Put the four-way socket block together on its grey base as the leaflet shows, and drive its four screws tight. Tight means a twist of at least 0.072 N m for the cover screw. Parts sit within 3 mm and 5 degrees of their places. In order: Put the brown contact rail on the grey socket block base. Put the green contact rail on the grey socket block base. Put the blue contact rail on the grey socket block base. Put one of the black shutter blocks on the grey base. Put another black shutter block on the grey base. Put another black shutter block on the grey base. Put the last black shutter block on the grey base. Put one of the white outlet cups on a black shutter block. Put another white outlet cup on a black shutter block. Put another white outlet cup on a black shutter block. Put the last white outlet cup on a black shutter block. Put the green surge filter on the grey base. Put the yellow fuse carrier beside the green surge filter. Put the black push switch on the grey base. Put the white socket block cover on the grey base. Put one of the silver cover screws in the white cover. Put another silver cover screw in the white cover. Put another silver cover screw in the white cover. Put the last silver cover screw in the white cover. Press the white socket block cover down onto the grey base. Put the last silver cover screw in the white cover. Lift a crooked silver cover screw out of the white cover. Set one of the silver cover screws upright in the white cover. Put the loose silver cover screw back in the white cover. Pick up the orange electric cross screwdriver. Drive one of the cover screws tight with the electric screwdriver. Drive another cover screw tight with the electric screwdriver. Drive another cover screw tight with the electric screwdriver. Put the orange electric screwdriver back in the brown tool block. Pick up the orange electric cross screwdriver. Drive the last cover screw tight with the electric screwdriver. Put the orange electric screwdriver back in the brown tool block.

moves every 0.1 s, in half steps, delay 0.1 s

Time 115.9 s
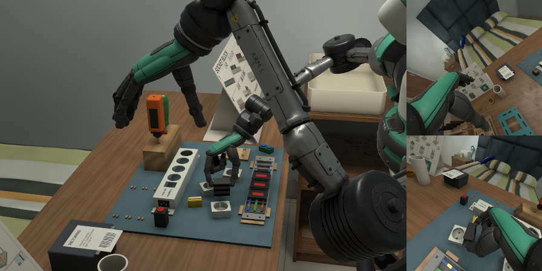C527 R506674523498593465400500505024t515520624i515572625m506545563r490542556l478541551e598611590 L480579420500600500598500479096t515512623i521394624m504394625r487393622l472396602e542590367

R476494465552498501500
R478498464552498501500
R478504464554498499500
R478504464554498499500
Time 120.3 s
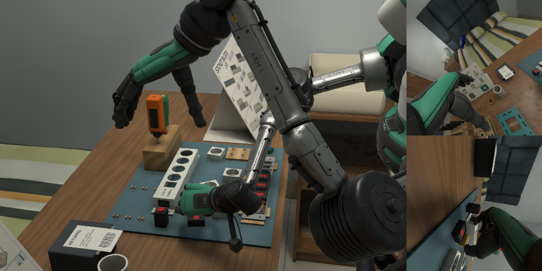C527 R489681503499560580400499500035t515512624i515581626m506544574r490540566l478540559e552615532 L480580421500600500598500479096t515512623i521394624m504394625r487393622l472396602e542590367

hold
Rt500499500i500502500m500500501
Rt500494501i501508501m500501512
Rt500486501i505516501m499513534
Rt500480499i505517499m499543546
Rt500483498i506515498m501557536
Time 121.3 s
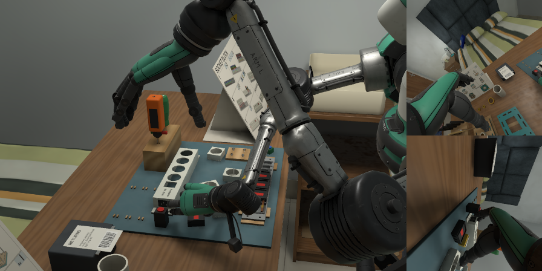C527 R489681503499560580400499500096t515488623i523606624m506603626r490540566l479540559e552615532 L480580420500600500598500479096t515512623i521394624m504394625r487393622l472396602e542590367

hold
Re509526505
Re516546510
Re520554509
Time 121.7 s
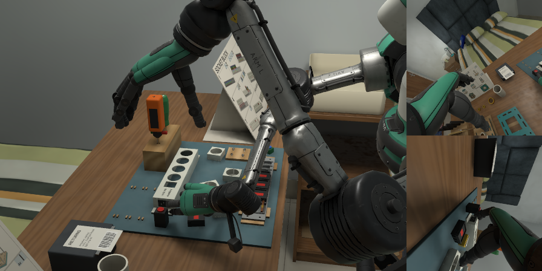C527 R489680503499560580400499500096t515488623i523606624m506607625r490540566l479540559e552616532 L480580420500600500598500478096t515512623i521394624m504394625r487393622l472396602e542590367

Re521548506
hold
R501500502
hold
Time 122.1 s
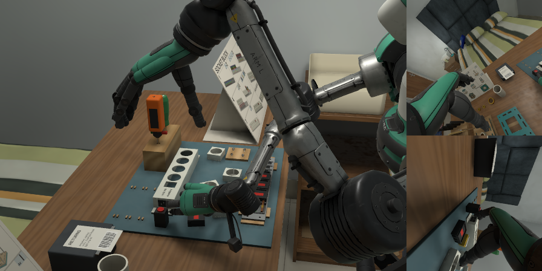C527 R489681503500560580400499500096t515488623i523606624m506607625r490540566l479540559e556625533 L480579421500600500598500478096t515512623i521394624m504394625r487393622l472396602e542589367

hold
R501494502497496500500t500502501i500497501m500497500
R501490502492488499500t500508501i500492501m500491500
R503490503486474499500t500512501i500489501m500488500
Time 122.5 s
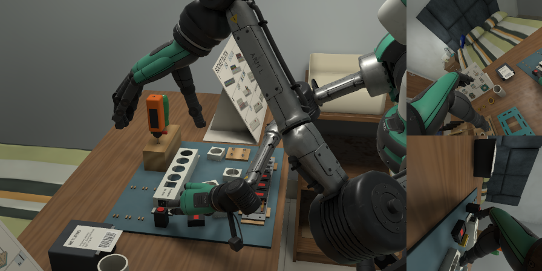C527 R489680503498561579400499498096t515489623i523604625m506605625r490540566l479540559e556625534 L480580420500600500598500478096t515512623i521394624m504394625r487393622l472396602e542590367

R505494506479462497500t500513501i501488500m500488500
R505496509474454493500i501489499m500488500
R505496512470448491500i500491499m500494500
R503496510469446487500t500503498i500495500m500495500
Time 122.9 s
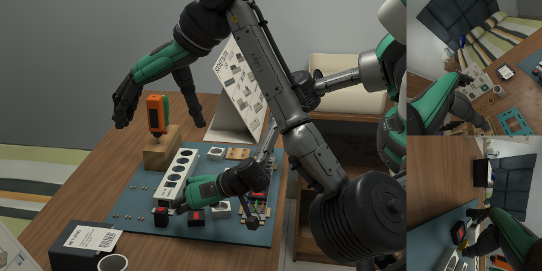C527 R489679504480572566404500472069t515504626i524587625m506589625r490540566l479540559e560623549 L480580420500600500598500478096t515512623i521394624m504394625r487393622l472396602e542590367

R503498510469444484500t500497499m500499500
R502500509471444480500t500506500i500495500m500494499r500500499l500500499
R500502510474444478500t500502500i500499500m500498500r500501500l500499500
R500502510475444476500t500505500r500500501e523454546
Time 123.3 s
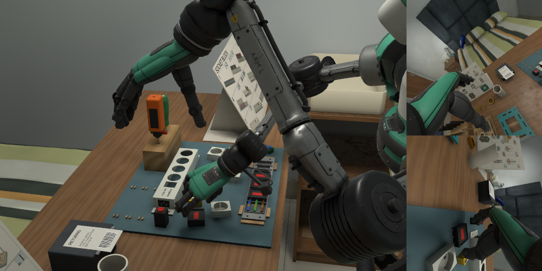C527 R489680504469586540422501438061t515506625i524582625m506584625r490540566l479540559e569619567 L480580421500600500598500478096t515512623i521394624m504394625r487393622l472396602e542590367

R499500511477444475500t500507500i500498500m500497500r500500499e510450531
R498500510480448473500t500514499i499493500m500492499r500500497l501500498e501470514
R495500509483450473500t499500500i500501500m500501500r500501500l500501500e495496497
R494502505486448470500t500495500i500504500r500500501l500500501
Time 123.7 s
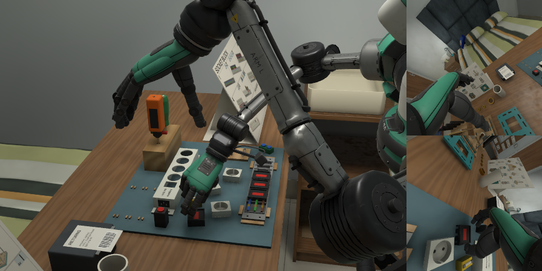C527 R490681506474595516450501413047t515517624i523578625m506579624r490540564l479539558e572611574 L480580420500600500598500479096t515512623i521394624m504394625r487393622l472396602e542590367

R494500505487446469500
R496502501490448469500
R497504503493452472500
R497504500495464478500
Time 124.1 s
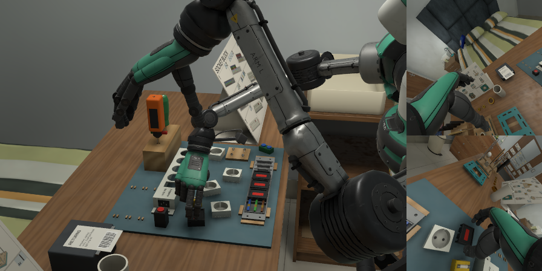C527 R489681506491600502483501401059t515510624i524583625m506584625r490540566l479539560e567614567 L480580421500600500598500479096t515512623i521394624m504394625r487393622l472396602e542590367

R500506500497474484500
R500504500501486492500
hold
hold
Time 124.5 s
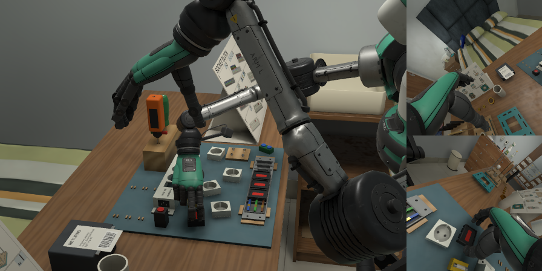C527 R489682506500600500500500400059t515510624i524583625m506584625r490540566l479539560e562616558 L480580420500600500598500479096t515512623i521394624m504394625r487393622l472396602e542590367

hold
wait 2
R500508500
R500518500500502500500
R500524500
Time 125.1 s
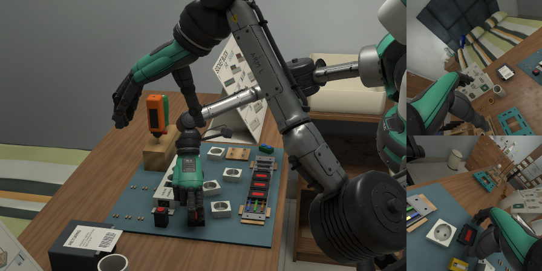C527 R489683506500600500499500400059t515510624i524583625m506584625r490540566l479539560e561616558 L480580420500600500598500479096t515512623i521394624m504394625r487393622l472396602e542589367

R498522501
R500514500
hold
hold
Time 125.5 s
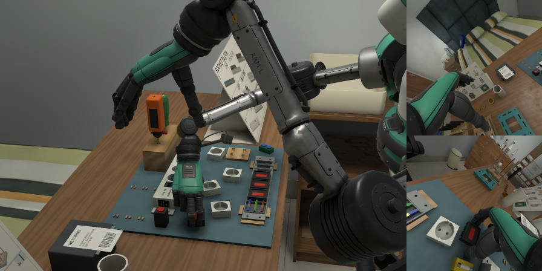C527 R489687506500600500499500400059t515510624i524583625m506584625r490540566l479539560e561618556 L480580420500600500598500479096t515512623i521394624m504394625r487393622l472396602e542590367

R501500502t500504500i500497500m500497500
Rt500506500i500495500m500495500
Ri500495500
Rt500504500i500495500m500495500
Rt500504500i500495500m500495500
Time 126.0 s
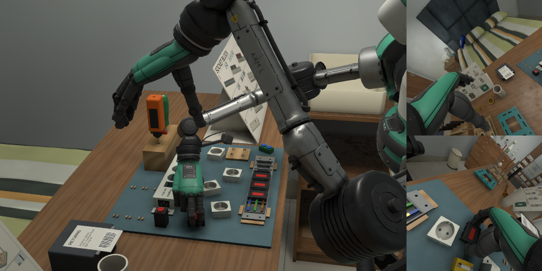C527 R489687506500600500499500400050t515515624i524579625m506580625r490540566l479539560e561618556 L480580420500600500598500479096t515512623i521394624m504394625r487393622l472396602e542590367

Rt500499500i500501500m500495500
Rt500505500i500498500m500499500
Rt501517497i499493499m500495498r500500498l501501498
Rt502528494i499487498m500490497r500500497
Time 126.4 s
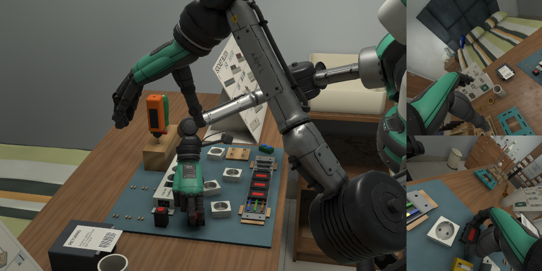C527 R489687506500600500499500400048t515514625i524578625m506577625r490540566l479539560e561618556 L480580420500600500598500479096t515512623i521394624m504394625r487393622l472396602e542590367

Rt502528493i499486497m500487496r500500497l501500497
Rt502529493i499484497m500485496r500500497l500500497
Rr500500497
Rr500500497l500500498
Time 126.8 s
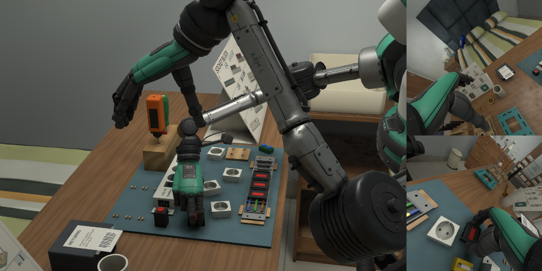C527 R489687507500600500499500400044t515517624i524577625m507577625r490540562l479539556e561618556 L480580420500600500598500479096t515512623i521394624m504394625r487393622l472396602e542590367

Rr500500497l501501498
hold
Rr500501498l500501498
R500490500
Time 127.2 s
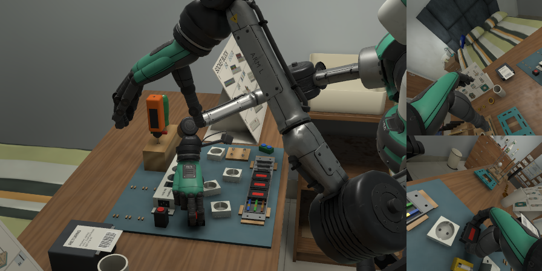C527 R489687506500600500499500400044t515517624i524576625m507576625r490540559l479540553e561618556 L480580420500600500598500479096t515512623i521394624m504394625r487393622l472396602e542590367

R500476500
R504464502500506500500t503529492r500501498l500501498
R514464504500518500500e517478543
R524468507500532500500
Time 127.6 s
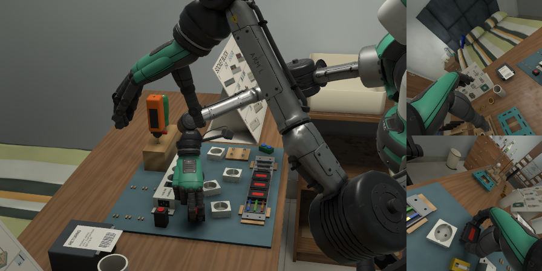C527 R489683507500600500496500400044t515517624i524576625m507576625r490541557l478541551e562617558 L480580420500600500598500479096t515512623i521394624m504394625r487393622l472396602e542590367

R533474509500544500500r499502499
R542480510500552500500
R545482510500556500500
R545486510500556500500
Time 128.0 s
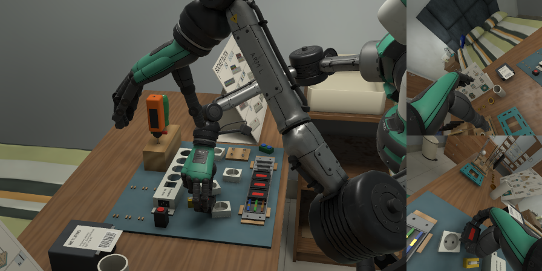C527 R496678508500600501465501406044t515517624i524576625m507576625r490543555l478542551e570612571 L480580421500600500598500478096t515512623i521394624m504394625r487393622l472396602e542590367

R545488510500558500500e545466548
R545490510499558498500e542468541
R545492510497558500500
R543492508499556498500
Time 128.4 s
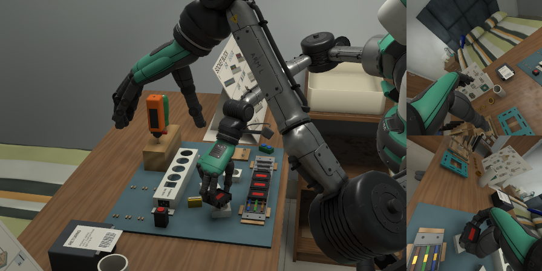C527 R505675510500600501432500427044t515517624i524576625m507576625r490543555l478542551e580606581 L480580420500600500598500479096t515512623i521394624m504394625r487393622l472396602e542590367

R543492508500558500500
R543492508500558500500
R543492508500558500500
R542494510500558500500
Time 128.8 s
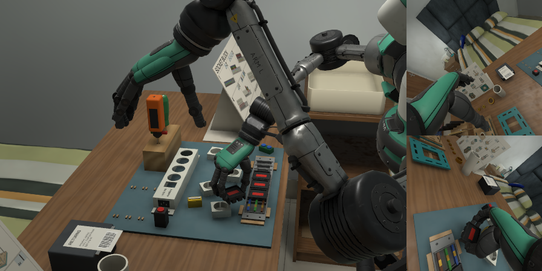C527 R514674512500600500409500459044t515517624i524576625m507576625r490543555l478542551e588606586 L480580420500600500598500478096t515512623i521394624m504394625r487393622l472396602e542590367

R543496511500558500500
R543498511500558500500e503514497
R542502510500558500500e494512492
R538508508502552499500
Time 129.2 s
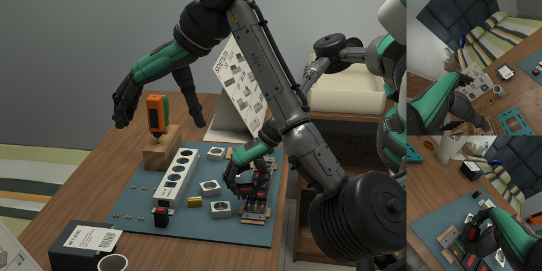C527 R523673513500600499400500498044t515517624i524576625m507576625r490543555l478542551e591609587 L480580421500600500598500478096t515512623i521394624m504394625r487393622l472396602e542590367

R531518506502542499500
R522526505502528499500
R510534502
R503530500
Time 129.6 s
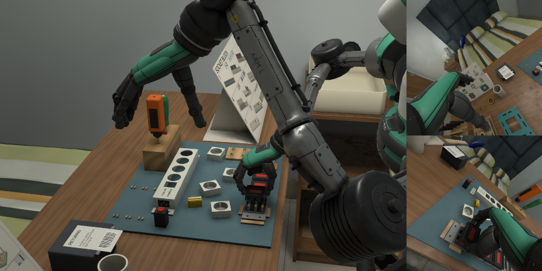C527 R529677515500600500403500523044t515517624i524576625m507576625r490543555l478542551e589613585 L480580420500600500598500478096t515512623i521394624m504394625r487393622l472396602e542589367

R500518500
hold
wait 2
R498504501499500498500
R497510503t504529492m499486496
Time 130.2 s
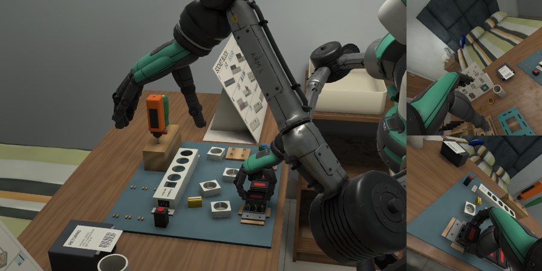C527 R529680515500600500403500523044t515517624i524576625m507576625r490543555l478542551e589615585 L480580420500600500598500479096t515512623i521394624m504394625r487393622l472396602e542589367

R497514503
R497516500
R499512498
R502508499
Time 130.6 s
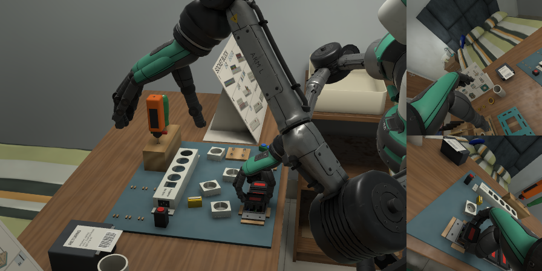C527 R528683515501600500403501523044t517517624i524576625m506576625r490543555l478542551e589616584 L480580421500600500598500479096t515512623i521394624m504394625r487393622l472396602e542589367

R504502499
R507502499
R509502498t501529492
R506502498
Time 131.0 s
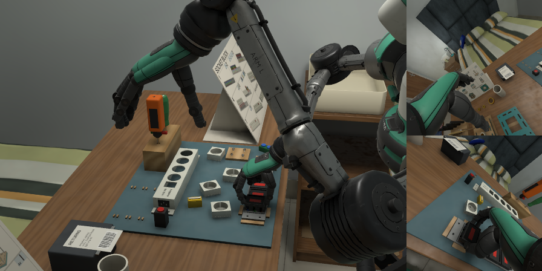C527 R529684515501600499403501523044t517517624i524576625m506576625r490543555l478542551e589616584 L480580420500600500598500479096t515512623i521394624m504394625r487393622l472396602e542589367

R503504497
R502506499
R500506503
R499504506
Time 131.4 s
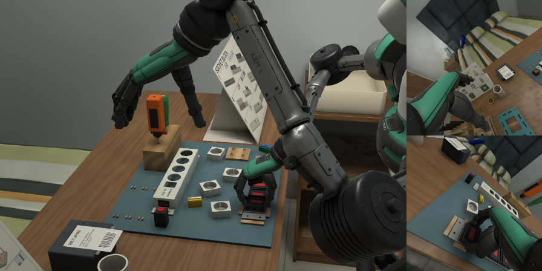C527 R529684514500600500403500523044t516518624i524577625m506577625r490543555l478542551e589617584 L480580420500600500598500479096t515512623i521394624m504394625r487393622l472396602e542589367

R498504504
R498506501
R499508498
R499508498
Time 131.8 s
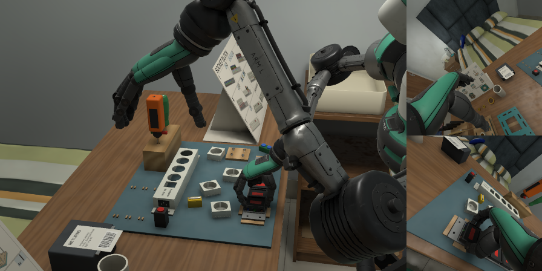C527 R529685515501600500403501523044t516517624i524576625m506577625r490543555l478542551e590617584 L480580420500600500598500479096t515512623i521394624m504394625r487393622l472396602e542589367

R499504498
hold
hold
Rt501515498i499492499m500493499
Rt500499500i500499500m500499500
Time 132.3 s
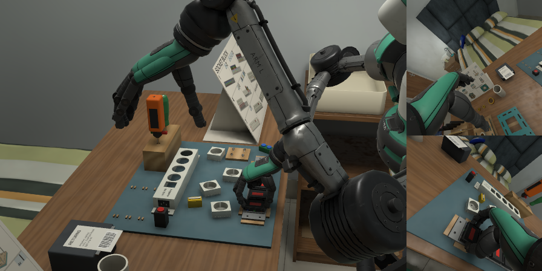C527 R528686515501600500403501523044t516517624i524576625m506577625r490543555l478542551e589617584 L480580421500600500598500478096t515512623i521394624m504394625r487393622l472396602e542589367

Ri500501500m500501500
Rt500499500i500502500m500502500
Rt500499500i500503500m500502500
Rt500498500i500503500m500503500
Rt500494500i500506500m500506500r500498504l500499503
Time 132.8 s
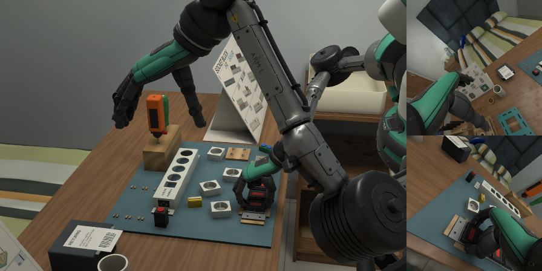C527 R528686515501600500403501523049t515514624i524579625m506579625r490543555l478542551e589617584 L480580420500600500598500479096t515512623i521394624m504394625r487393622l472396602e542589367

Rt500495500i500504500m500505500
Rt500497500m500502500r500498507l501498506
Rl500500503
R500490500r500500504l500500503
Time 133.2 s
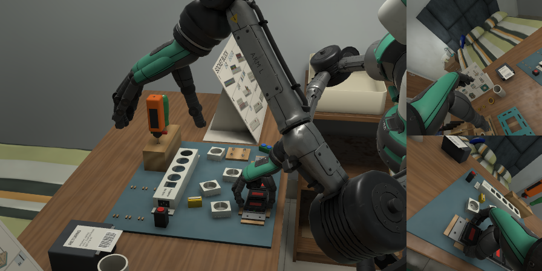C527 R528686515501600500403501523059t515509624i524584625m506584625r490541560l478540554e589617584 L480580420500600500598500479096t515512623i521394624m504394625r487393622l472396602e542589367

R500476500r500500502l500500502e497486505
R489466509500494500500r500500502e503476510
R471468524500484500500r500500502e514470517
R448474543500474500500l501500501e522466521
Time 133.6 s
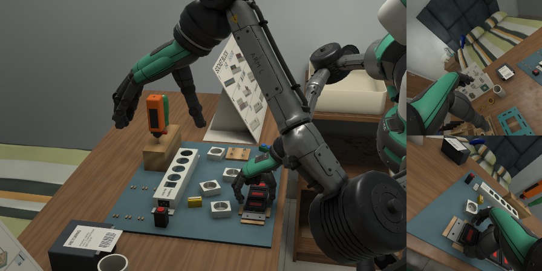C527 R528683515501600500402501522060t515509624i524584625m506584625r490541565l478540558e589615585 L480580420500600500598500479096t515512623i521394624m504394625r487393622l472396602e542590367

R434486555500466500500e522466521
R423490561500460500500
R422494562500458500500l500499501
R425498560501460502500
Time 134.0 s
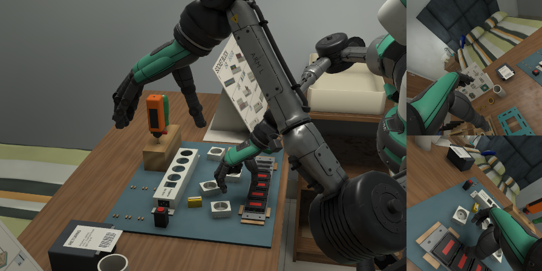C527 R516679525501600500400501500060t515509624i524584625m506584625r490541566l479540559e593609588 L480580421500600500598500479096t515512623i521394624m504394625r487393622l472396602e542590367

R434502555500464503500
R446506542500472503500
R461510532500480503500
R478512518
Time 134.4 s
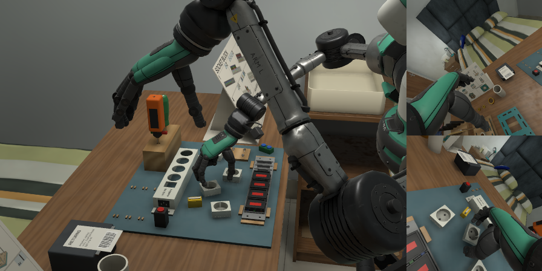C527 R502679536500600500403500476060t515509624i524584625m506584625r490541566l478539560e592606588 L480580421500600500598500479096t515512623i521394624m504394625r487393622l472396602e542590367

R491508508500496500500
hold
hold
hold
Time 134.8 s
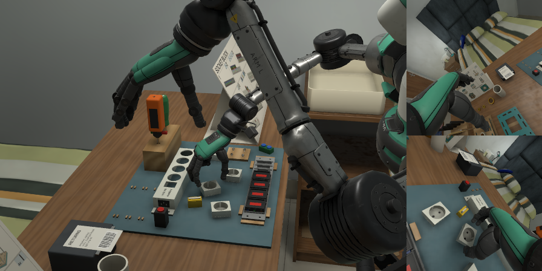C527 R499681538500600500404500471060t515509624i524584625m506584625r490541566l478539560e591606588 L480580420500600500598500479096t515512623i521394624m504394625r487393622l472396602e542590367

R500510500
R500522500498500501500
R500528500
R500526500e493504495
R502516499
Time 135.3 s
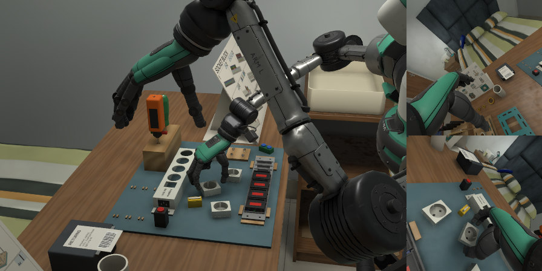C527 R499685539500600500404499471060t515509624i524584625m506584625r490541566l478539560e590608587 L480580420500600500598500479096t515512623i521394624m504394625r487393622l472396602e542590367

hold
R500500500
R500500500t500503500i500497500m500497500
Rt500505500i500495500m500495500
Rt500505500i500495500m500495500
